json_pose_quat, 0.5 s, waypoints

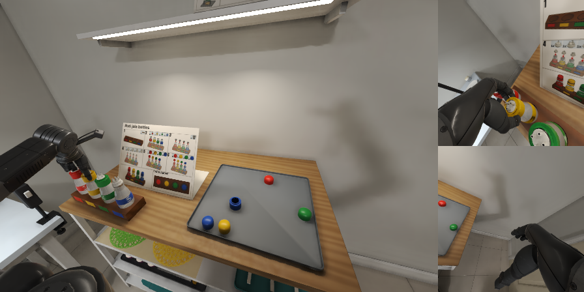R 446 -157 409, 0 0 -100, 100 0 0, 96, tips 15 -12 123, 21 106 124, 4 106 125, -13 107 122, -28 104 102. L 154 800 146, 0 0 -100, -9 -100 0, 37, tips 15 -20 124, 23 -72 125, 6 -72 125, -10 -43 56, -22 -42 51. Base. Camera 120 62 513, 65 58 -49, 63 -77 -7
{"right": {"position": [0.446, -0.157, 0.409], "rotation": [0.001, 0.708, 0.706, 0.000], "gripper": 0.096, "thumb": [0.015, -0.012, 0.123], "index": [0.021, 0.106, 0.124], "middle": [0.004, 0.106, 0.125], "ring": [-0.013, 0.107, 0.122], "little": [-0.028, 0.104, 0.102]}, "left": {"position": [0.154, 0.800, 0.146], "rotation": [0.000, -0.999, 0.044, 0.001], "gripper": 0.037, "thumb": [0.015, -0.020, 0.124], "index": [0.023, -0.072, 0.125], "middle": [0.006, -0.072, 0.125], "ring": [-0.010, -0.043, 0.056], "little": [-0.022, -0.042, 0.051]}, "base": [0.000, 0.000, 0.000]}

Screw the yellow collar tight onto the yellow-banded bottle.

{"right": {"position": [0.448, -0.158, 0.409], "rotation": [0.000, 0.707, 0.707, -0.002]}, "left": {"position": [0.155, 0.801, 0.138], "rotation": [0.001, -0.973, -0.229, 0.002], "gripper": 0.022, "thumb": [0.018, -0.053, 0.113], "index": [0.021, -0.055, 0.120], "middle": [0.006, -0.056, 0.119]}}
